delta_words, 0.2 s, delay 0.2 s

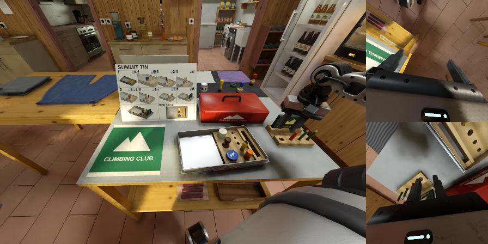R 411 344 341, 0 100 0, -90 -1 43, 30. L -425 283 33, 0 100 0, -91 0 -41, 110. Base. Head -24 43. Camera 470, 0 68 73, 100 0 0

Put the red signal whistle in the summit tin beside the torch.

R right 72 down 2 away 17 cw 16 L right 0 B500500500
